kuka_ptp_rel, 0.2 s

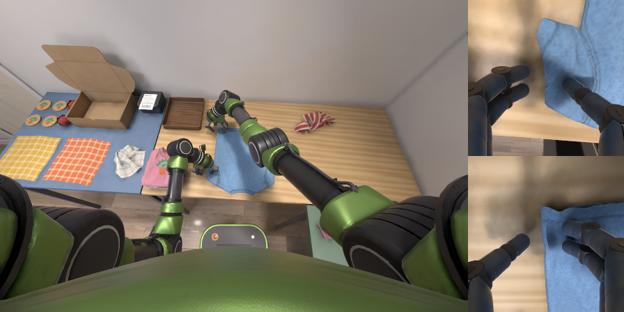R joints -23 48 30 40 -66 99, 664 91 25, 0 0 -100, -1 -100 0, 34, tips 0 -26 145, 12 25 146, -12 25 146. L joints -3 -6 109 40 -100 99, 418 135 24, 0 0 -100, -4 -100 0, 34, tips 0 26 146, 12 -25 146, -12 -25 147. Torso joints 643. Base. Head 0 63. Camera 97 1 829, 45 0 -89, 0 -100 0

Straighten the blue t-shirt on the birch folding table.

R: PTP_REL {A1 0.00, A2 0.28, A3 -0.96, A4 0.20, A5 0.52, A6 -0.48}
R: GRIP(34.4)
L: PTP_REL {A1 -0.03, A2 -0.04, A3 -0.37, A4 -0.05, A5 0.33, A6 -0.24}
L: GRIP(34.6)
